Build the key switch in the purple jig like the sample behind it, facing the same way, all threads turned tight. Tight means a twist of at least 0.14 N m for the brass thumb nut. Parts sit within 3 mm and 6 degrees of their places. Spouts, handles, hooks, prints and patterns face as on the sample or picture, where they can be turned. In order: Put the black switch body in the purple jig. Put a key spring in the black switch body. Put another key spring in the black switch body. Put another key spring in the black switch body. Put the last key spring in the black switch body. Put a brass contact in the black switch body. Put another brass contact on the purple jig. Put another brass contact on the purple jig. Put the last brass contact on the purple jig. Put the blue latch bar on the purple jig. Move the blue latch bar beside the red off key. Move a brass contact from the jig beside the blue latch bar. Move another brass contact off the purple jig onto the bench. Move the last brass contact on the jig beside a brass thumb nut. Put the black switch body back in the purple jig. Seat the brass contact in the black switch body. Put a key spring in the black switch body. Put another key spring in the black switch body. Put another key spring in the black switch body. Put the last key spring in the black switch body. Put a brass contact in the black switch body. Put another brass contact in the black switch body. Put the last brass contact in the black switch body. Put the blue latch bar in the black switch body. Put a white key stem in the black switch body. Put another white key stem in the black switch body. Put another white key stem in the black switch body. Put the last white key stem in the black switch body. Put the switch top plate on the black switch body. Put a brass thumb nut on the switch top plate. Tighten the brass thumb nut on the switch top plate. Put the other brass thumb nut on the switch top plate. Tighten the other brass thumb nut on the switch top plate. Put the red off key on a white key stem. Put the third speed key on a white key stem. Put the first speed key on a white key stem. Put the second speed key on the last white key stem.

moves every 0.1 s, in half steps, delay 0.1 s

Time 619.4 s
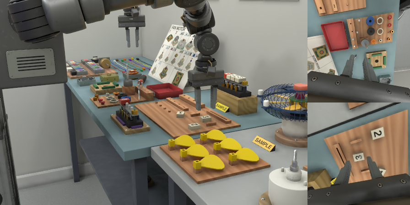C516 R543592546500600500404500472042e523492496 L479552645500600500400500502024e428467674

R500534500
R500534500
R500530500
R500520500
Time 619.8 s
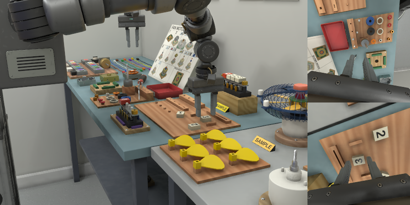C516 R543599546500600500404500472042e524497497 L479552645500600500400500502024e428467674

R498512499
R500504500
hold
R500500500500500500460
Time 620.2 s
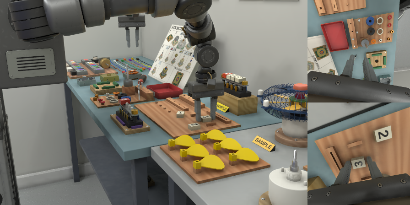C516 R543602546500600500404500472042e524499497 L479552645500600500400500502024e428467674

R500500500500500500460
R500500500500500500460
R500500500500500500464
hold
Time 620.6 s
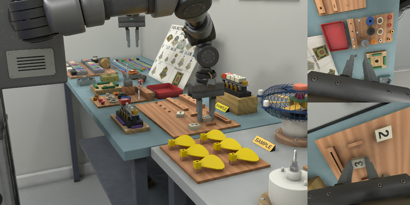C516 R543602546500600500404500472032e524499497 L479552645500600500400500502024e428467674

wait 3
R500494500
R500484500
R500462500
R498440499e495454492
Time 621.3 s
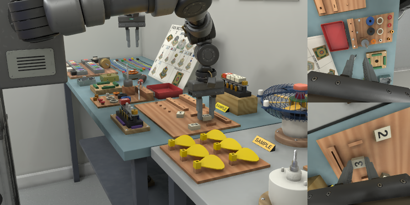C516 R543600546500600500404500472031e524498497 L479552645500600500400500502024e428467674

R489424498e493440489
R477420495e493440481
R449432495e493446477
R421452492500498500500e494456475
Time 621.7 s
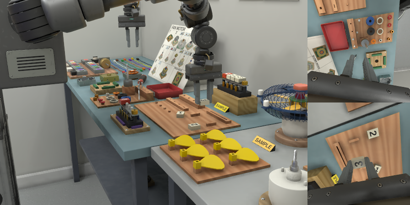C516 R540585546500600500404500472031e523488494 L479552645500600500400500502024e428466674

R395474488500496500500e495468481
R382488486499496502500
R376496488499496502500
R375500489499496502500
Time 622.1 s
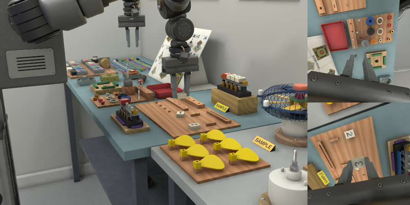C516 R519580544501600500405500470031e522481490 L479552645500600500400500502024e428466674

R376502488499496502500e492494525
R376506488499496502500e489492538
R388510488502496501500
R403516490500496500500
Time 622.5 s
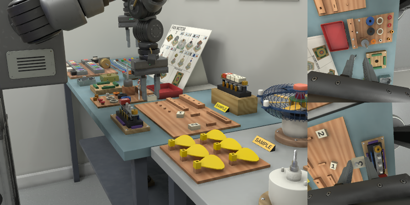C516 R494581542501600500406500467031e520480495 L479552645500600500400500502024e428467674

R431518493
R458514496499498502500
R480508497
hold
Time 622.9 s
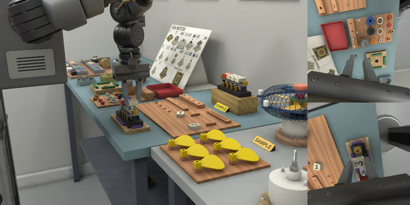C516 R482583540500600500406500465031e518482503 L479552645500600500400500502024e428467674

hold
hold
hold
R500504500
R500508500
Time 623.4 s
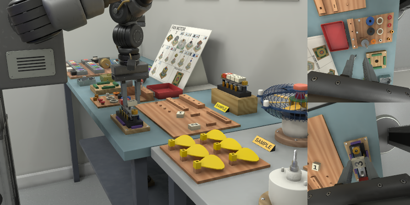C516 R481584540500600500406500465031e518482504 L479552645500600500400500502024e428467674

R500512500
R500514500
R500516500
R500516500
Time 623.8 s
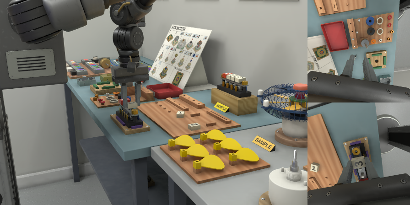C516 R481586540500600500406500465031e519484504 L479552645500600500400500502024e428467674

R500518500
R501522498
R501522498
R500520500
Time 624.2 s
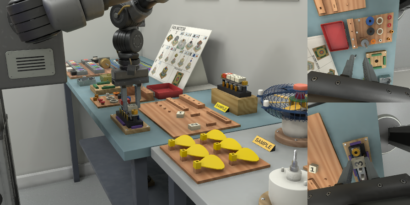C516 R481588540500600500406500465031e519486505 L479552645500600500400500502024e428467674

R500522500
hold
hold
R501512498501500503510
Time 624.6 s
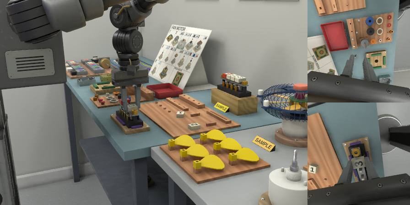C516 R481588540501600500406501465031e519487505 L479552645500600500400500502024e428467674

R501502498501500503505
R500500500500500500500
hold
hold
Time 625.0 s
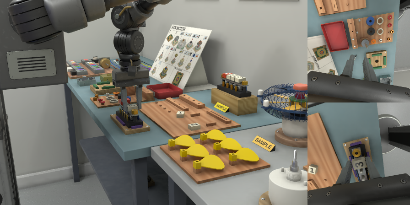C516 R482588540500600500406500465036e519487505 L480552645499600500400499502024e428467674

hold
hold
R503500499
hold
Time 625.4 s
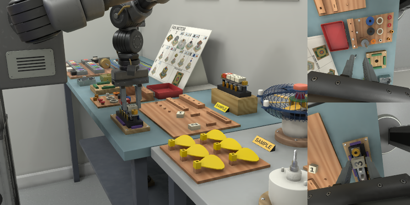C516 R481588540500600500406500465036e519487505 L479552645500600500400500502024e428467674

hold
hold
R500494500
R500484500
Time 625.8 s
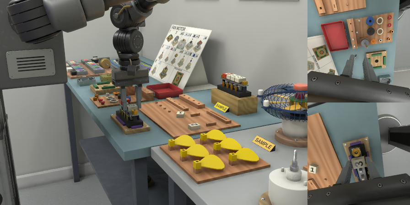C516 R481588540500600500406500465036e519486505 L479552645500600500400500502024e428467674

R502462501500498500500e496460488
R507442504500494500500e491442480
R529436513500480500500e490440470
R554446526500462500506
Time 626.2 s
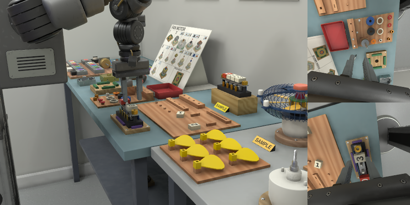C516 R483579541500600500407500462036e518480503 L479552645500600500400500502024e428466674

R585474540500442500500
R605502550500430500500
R615524554500422500500e505520510
R612532554500422500500e500522526
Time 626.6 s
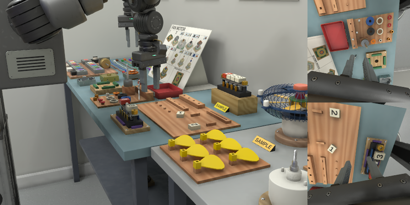C516 R500575549500600500430500429042e518476498 L479552645500600500400500502024e428467674

R603538551501428498500e497526536
R589542542501438498500e496532537
R561550530501458498500e498536534
R535558516501476498500
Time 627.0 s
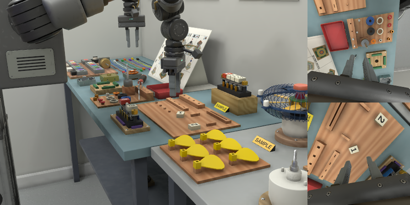C516 R520583559499600500470500405042e517481504 L479552645500600500400500502024e428467674

R515550507501488498500
R503536502
R500518500
R498508499
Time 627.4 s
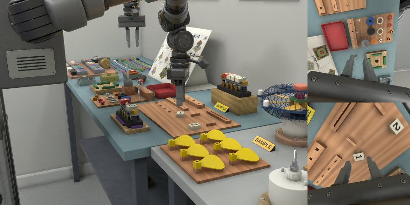C516 R523592560500600500477500403042e518487508 L479552645500600500400500502024e428467674

hold
hold
R498508499
R498516499
R500528500
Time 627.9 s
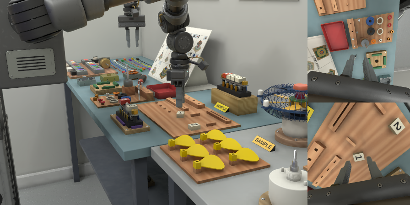C516 R523592560500600500477500403042e518488508 L479552645500600500400500502024e428467674

R500534500
R500536500
R500530500
R500522500
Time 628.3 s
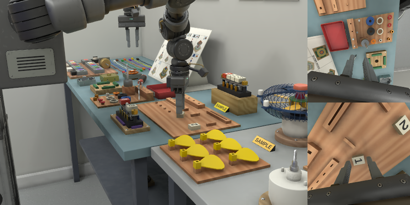C516 R522599560500600500477500403042e519493509 L479552645500600500400500502024e428467674

R500512500
hold
hold
R500500500500500500460
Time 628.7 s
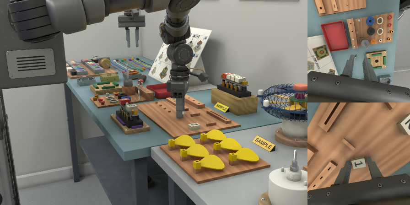C516 R522602560500600500477500403042e519496510 L479552645500600500400500502024e428467674

R500500500500500500460
R498500499500500500460
hold
R500500500500500500490
R500500500500500500490
R500500500500500500490
hold
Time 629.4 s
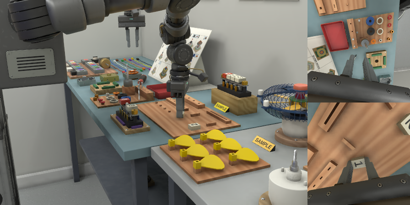C516 R522602560500600500477500403031e519496510 L479552645500600500400500502024e428467674

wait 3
R501494498
R501484498
R500464500
R497442501
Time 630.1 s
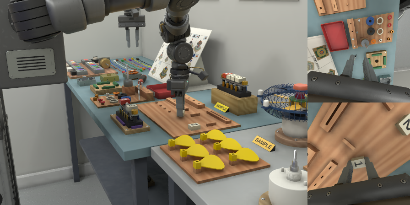C516 R523600560500600500477500403031e519495509 L479552645500600500400500502024e428467674

R496422500500496500500e490436489
R490416497500486500500
R473426495500464500500
R453446492499440502500
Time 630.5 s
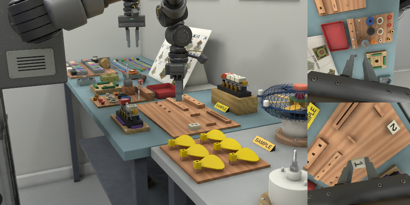C516 R521585560500600501484501401031e517484507 L479552645500600500400500502024e428467674

R438468490499416502500
R426484490500400500500e479458508
R420494489500392500500e476462516
R418498488500392500500e476468520
